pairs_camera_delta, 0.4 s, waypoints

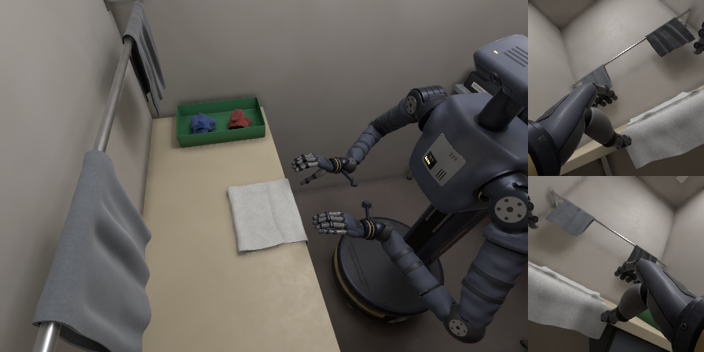R 137 -1 1040, -88 47 5, -34 -56 -76, 79, tips 14 -1 125, 21 93 125, 4 93 125, -13 94 122, -27 91 108. L 181 163 900, -94 24 24, 34 55 76, 78, tips 15 0 124, 21 -93 125, 4 -93 125, -13 -94 122, -28 -95 107. Base. Camera 1636, 0 -65 -76

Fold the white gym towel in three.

R: position x=+26 y=+17 z=+30 rotation rx=-3.2 ry=-11.6 rz=+9.2 grip=+1 thumb thumb_x=+0 thumb_y=+0 thumb_z=+0 index index_x=+0 index_y=+0 index_z=+0 middle middle_x=+0 middle_y=+0 middle_z=+0 ring ring_x=+0 ring_y=+0 ring_z=+0 little little_x=-1 little_y=+3 little_z=-1 | L: position x=+25 y=+17 z=+30 rotation rx=-3.2 ry=-11.5 rz=+9.7 grip=-1 thumb thumb_x=+0 thumb_y=+0 thumb_z=+0 index index_x=+0 index_y=+0 index_z=+0 ring ring_x=+0 ring_y=+0 ring_z=+0 little little_x=+0 little_y=+0 little_z=+0 | base forward=+0 left=+0 turn_left=+0.0
